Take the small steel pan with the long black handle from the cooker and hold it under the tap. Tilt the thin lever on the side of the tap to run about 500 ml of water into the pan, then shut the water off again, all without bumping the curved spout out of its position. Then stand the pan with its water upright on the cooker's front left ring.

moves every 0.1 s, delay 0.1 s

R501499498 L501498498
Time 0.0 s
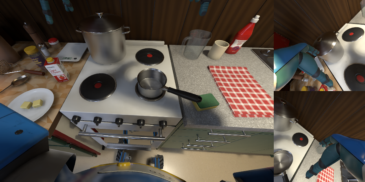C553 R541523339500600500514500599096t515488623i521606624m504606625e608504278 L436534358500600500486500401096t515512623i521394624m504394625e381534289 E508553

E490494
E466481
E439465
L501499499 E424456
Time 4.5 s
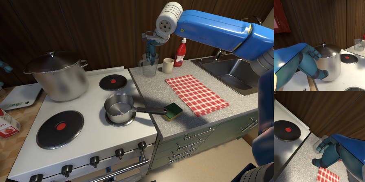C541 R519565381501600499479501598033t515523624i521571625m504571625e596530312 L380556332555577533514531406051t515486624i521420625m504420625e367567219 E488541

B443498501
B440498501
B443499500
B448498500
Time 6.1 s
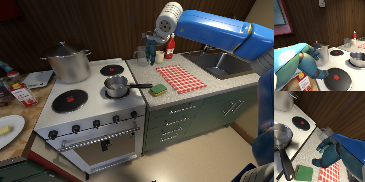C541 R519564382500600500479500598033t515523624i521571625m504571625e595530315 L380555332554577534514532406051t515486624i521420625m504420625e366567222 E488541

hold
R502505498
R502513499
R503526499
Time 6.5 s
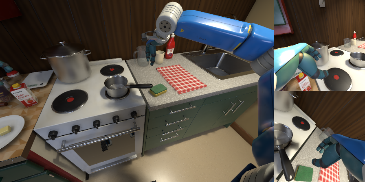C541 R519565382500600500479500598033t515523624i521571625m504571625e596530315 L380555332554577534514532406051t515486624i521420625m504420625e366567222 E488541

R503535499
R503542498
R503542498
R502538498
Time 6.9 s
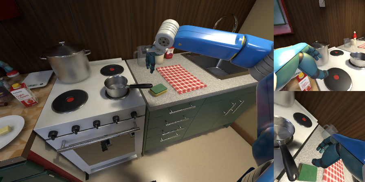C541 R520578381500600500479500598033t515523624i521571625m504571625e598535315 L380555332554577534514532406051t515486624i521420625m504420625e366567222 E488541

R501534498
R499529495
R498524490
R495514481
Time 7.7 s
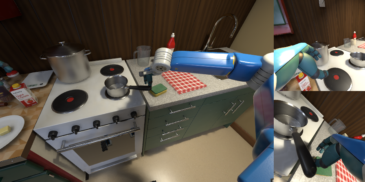C541 R517597371500600500479500598033t515523624i521571625m504571625e600542315 L380555332554577534514532406051t515486624i521420625m504420625e366567222 E488541

R484499470
R482499471
R480499473
R478499474e482499511
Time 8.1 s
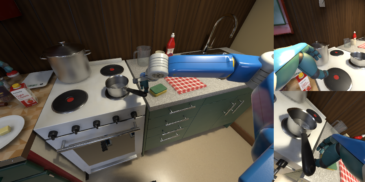C541 R510597360500600500479500598033t515523624i521571625m504571625e598542316 L380555332554577534514532406051t515486624i521420625m504420625e366567222 E488541

R476499476e480498512
R474499479
R472499481
R471499483
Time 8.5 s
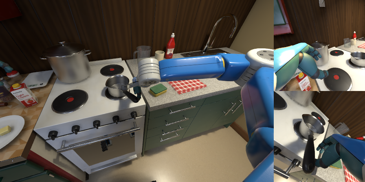C541 R501597350500600500479500598033t515523624i521571625m504571625e590542321 L380555332554577534514532406051t515486624i521420625m504420625e366567222 E488541

R471499486
R469499489
R468499492
R468498496
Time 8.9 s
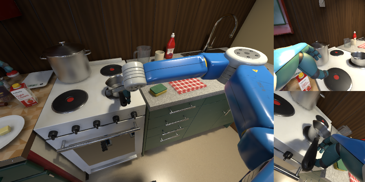C541 R488597345500600500479500598033t515523624i521571625m504571625e578542326 L380555332554577534514532406051t515486624i521420625m504420625e366567222 E488541

R468499498
R468499501
R467498504
R468498508
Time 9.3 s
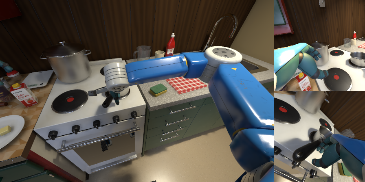C541 R475597344501600500479500598033t515523624i521571625m504571625e564543329 L380555332554577534514532406051t515486624i521420625m504420625e366567222 E488541

R470498511
R472499514
R474497515i500501501
R481490512
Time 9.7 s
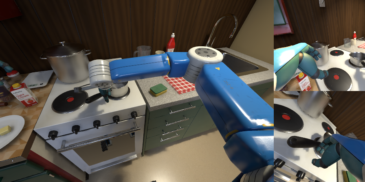C541 R463597348501600499479501598033t515523624i521570625m504571625e552544330 L380555332554577534514532406051t515486624i521420625m504420625e366567222 E488541

R489480507
R498467499
R505457494 L503498499
R514457492501501502500i500499499 L507500500
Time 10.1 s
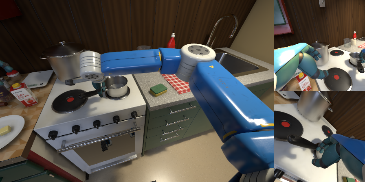C541 R457590352500600500479500598033t515523624i521571626m504571625e547540329 L380555332554577534514532406051t515486624i521420625m504420625e366567222 E488541

R522461494501503504500 L513502503500499500500
R538473499500505506500 L523506508500498500500
R551481504499507509500 L532510512500497500500
R560487507499509511500 L540513515500496501500
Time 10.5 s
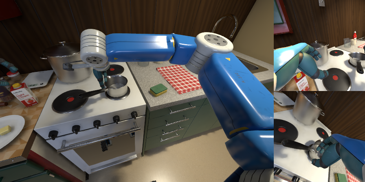C541 R465575350496600501483498598033t515523624i521570625m504571625e556533328 L385557334554577534515531406051t515486624i521420625m504420625e367567222 E488541

R561488508500510512500 L544514517501495501500
R561487507500510512500 L546515517501495500500
R560487506500509511500 L545515516500495500500
R559487506500509511500 L544515516500496500500
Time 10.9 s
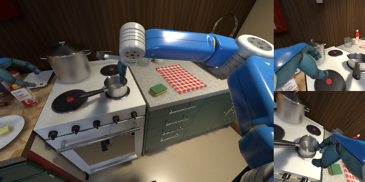C541 R487571353480598502496497600033t515523624i521570625m504571625e582535323 L400563341551577538521532407051t515486624i521420625m504420625e366565224 E488541

R559488507500510511500 L544516517501496500500
R559488507499510511500 L545516517501495499500
R560488507500509511500 L545516517500495500500
R560488506500509512500 L545515517500495500500
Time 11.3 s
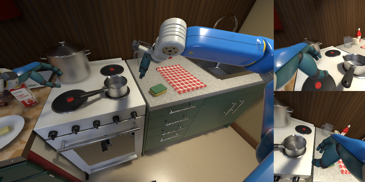C541 R509566356465594506509497600033t515523624i521570625m504571625e605535309 L417570348549577541526532409051t515486624i521420625m504420625e367568234 E488541

R559488506500509512500 L544515517500495500500
R558488506500509511500 L544515517501495500500
R558488506500509511500 L543515517501496500500
R559488506500510512500 L541515516500496500500
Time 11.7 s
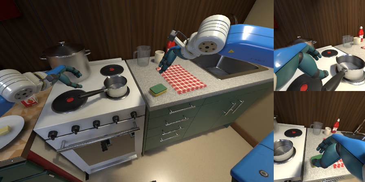C541 R532561359452587511522500598033t515523624i521570625m504571625e621532287 L434577356547577544533532411051t515486624i521420625m504420625e372578250 E488541

R558487506500510512500 L535512513500496500500
R553488505500509510500 L526509510
R546490504500507509500 L517506506501498501500
R533493502500505506500 L507503502
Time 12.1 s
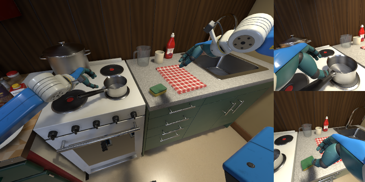C541 R554557362440578518534504594033t515523624i521570625m504571625e627525264 L449582362544577546537532413051t515486624i521420625m504420625e381586263 E488541

R521494502500504504500 L502500500500500500500
R509497500
hold
hold
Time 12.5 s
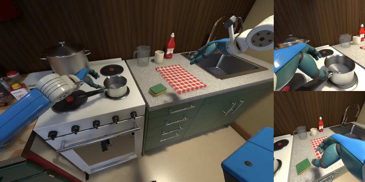C541 R564555364436574521539507592033t515523624i521570625m504571625e627522257 L451583363544577547537532413051t515486624i521420625m504420625e383588265 E488541

R499498499
hold
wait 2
R498498498 L497499498
R497498498 L496500498
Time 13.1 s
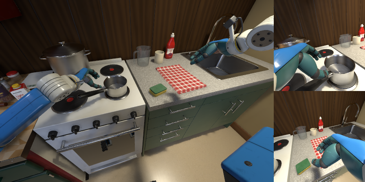C541 R564555364436574521539507592033t515523624i521570625m504571625e627522257 L451583363544577547537532413051t515486624i521420625m504420625e383588265 E488541

hold
L499499499
hold
hold
L499503497500497500500
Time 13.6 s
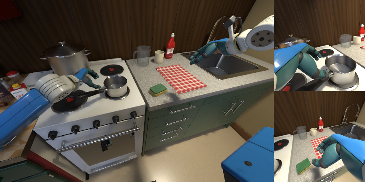C541 R564555364436574521539507592033t515523624i521570625m504571625e627522258 L450584363544577547537532413051t515486624i521420625m504420625e382588264 E488541

L498507494500493500500
L496513489500488500500
L495518487500485500500
L494523489500486500500e507517494
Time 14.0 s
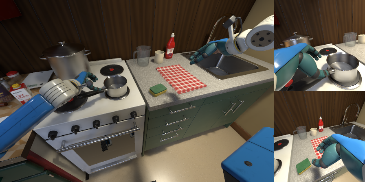C541 R564555364436574521539507592033t515523624i521570625m504571625e627522258 L449588360538577551547532418051t515486624i521420625m504420625e384591263 E488541

L494526493500489500500e506516493
L494526498e504513491
L496524501e503511492
L496518502e502508493
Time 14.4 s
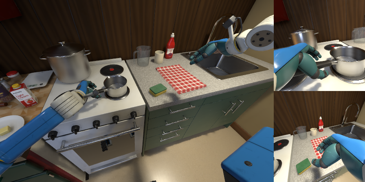C541 R564555364436574521539507592033t515523624i521570625m504571625e627522258 L447598359532577556557532424051t515486624i521420625m504420625e386597260 E488541

L498513502e501506496
L499507500e501503498
Le500501499
hold
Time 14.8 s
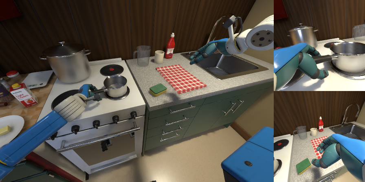C541 R564555364436574521539507592033t515523624i521570625m504571625e627522258 L446603360532577556557532424051t515486624i521420625m504420625e387600258 E488541

hold
Lt500495500i500505500m500504500
hold
Li500505500m500504500
Lt500496500i500505500m500504500
Lt500496500i500505500m500504500
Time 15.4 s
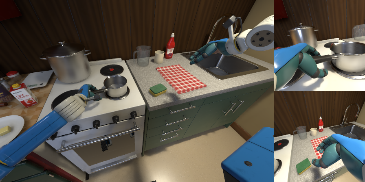C541 R564555364436574521539507592033t515523624i521570625m504571625e627522258 L446603359532577555557532424043t515482624i521425625m504423625e387600258 E488541

Li500505500m500504500
Lt500497500i500505500m500504500
Lt500497500i500505500m500504500
Lt500497500i500505500m500504500
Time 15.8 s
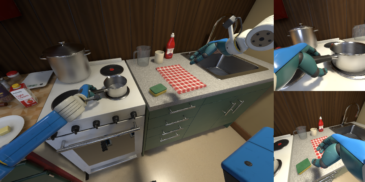C541 R564555364436574521539507592033t515523624i521570625m504571625e627522258 L446603360532577556557532424034t515479624i521431625m504428625e387600258 E488541

Lt500496500i500505500m500504500
Li500505500m500504500
Lt500496500i500505500m500504500
Lt499496500i500505500m500504500
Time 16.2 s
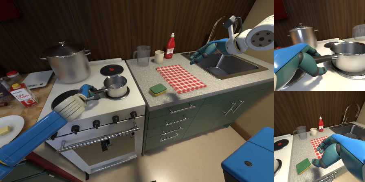C541 R564555364436574521539507592033t515523624i521570625m504571625e627522258 L446603360532577556557532424025t516475624i521437625m504433625e387600258 E488541

Lt499496500i500505500m500504500
Lt500496500i500505500m500504500
Lt500496500i500505500m500504500
Lt500496500i500505500m500504500
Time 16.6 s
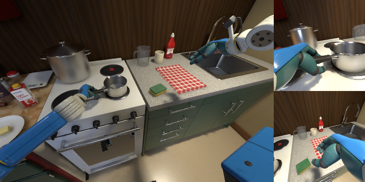C541 R564555364436574521539507592033t515523624i521570625m504571625e627522258 L446603360532577556557532424015t515471624i521443626m504438625e387600258 E488541

Lt500496500i500506500m500504500
Lt500496500m500504500
Lt500496500i500501499m500504500
Lt500501500m500504500
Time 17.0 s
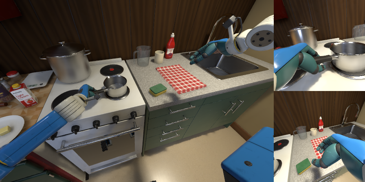C541 R564555364436574521539507592033t515523624i521570625m504571625e627522258 L446603360532577556557532424006t515466624i521447626m504442625e387600258 E488541

Lm500504500
Lm500504500
Lt500495499i500502500m500500499
Lt501484495i499509496m500502498
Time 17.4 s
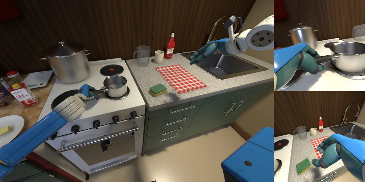C541 R564555364436574521539507592033t515523624i521570625m504571625e627522258 L446603360532577556557532424004t515467624i521447625m504447625e387600258 E488541

Lt500495500i500502500m500502500
Lt500499500i500501500m500500501
L499498499t502491497i499508497m500502499
Lt503480491i498516492m500505496
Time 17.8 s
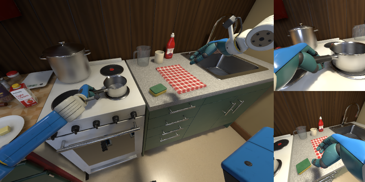C541 R564555364436574521539507592033t515523624i521570625m504571625e627522258 L446603359531577556557532424000t515462624i521448625m504449625e387600258 E488541

Lt503478490i499517491m500506496
Li498516492m500505498
L500497499501500500500t503482492
hold
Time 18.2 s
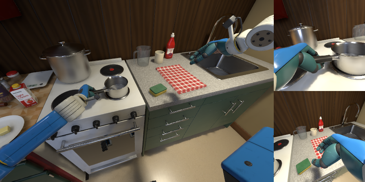C541 R564555364436574521539507592033t515523624i521570625m504571625e627522257 L446603359531577555557532424000t513457622i520451624m504452622e387600258 E488541

L499494498i500516492
L499488498t505481492m501504498
L499479499
L500472498t506481492
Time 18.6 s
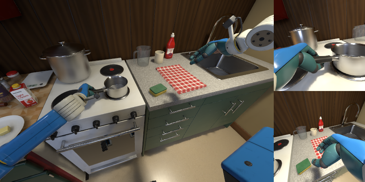C541 R564555364436574521539507592033t515523624i521570625m504571625e627522257 L446601359531577556557532424000t513458622i519451624m504452623e387599259 E488541

L503466496501501499500e497485512
L507464495501503498500
L514469492501507498500
L520478490501510499500i500517492
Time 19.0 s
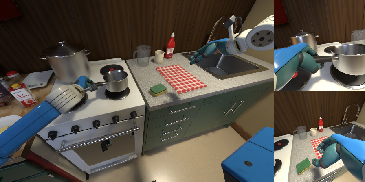C541 R564555364436574521539507592033t515523624i521570625m504571625e627522257 L448589359533577555555532423000t514458622i519451624m505452623e386594263 E488541

L525483488501512499500
L527485488501513499500
L528485488501514498500
L527486489501513499500
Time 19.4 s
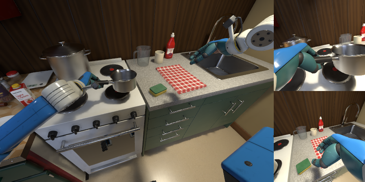C541 R564555364436574521539507592033t515523624i521570625m504571625e627522257 L459583354541577549541532415000t514458622i520451624m505452623e386591266 E488541

L524487490501511499500e503492509
L521489491500510499500
L514491493500507498500
L509493495500505498500
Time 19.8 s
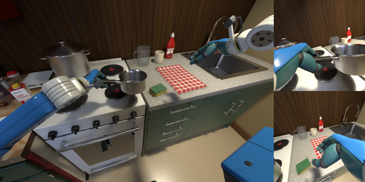C541 R564555364436574521539507592033t515523624i521570625m504571625e627522257 L468579351548577542528532409000t514458622i520451624m505452623e387588270 E488541

hold
hold
hold
L499498498
B501497500
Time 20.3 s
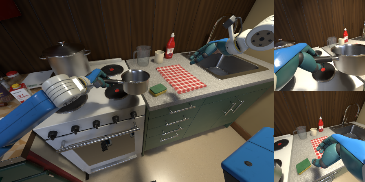C541 R564555364436574521539507592033t515523624i521570625m504571625e627522257 L470578350550577540525532409000t514458622i520451624m505452623e387587271 E488541

B502492501
B504486501
B505481501
R504501500500500501500 B507475502
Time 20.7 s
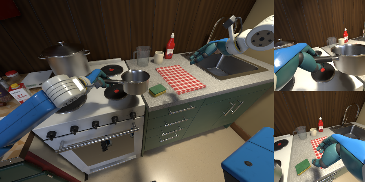C541 R564554364437575521539507592033t515523624i521570625m504571625e628522258 L471578351550577540525532409000t514458622i520451624m505452623e389588271 E488541

B508470502
B510464502
R503499499 B511460503
Li499518491 B513455503
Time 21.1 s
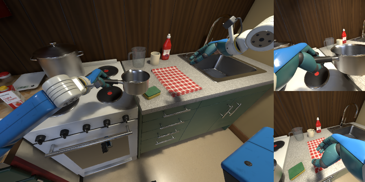C541 R564555364436574521539507592033t515523624i521570625m504571625e628522258 L471578351550577540525532409000t514458622i520451624m505452623e389588271 E488541

B514450503
B515447503
B516442504
B517439504
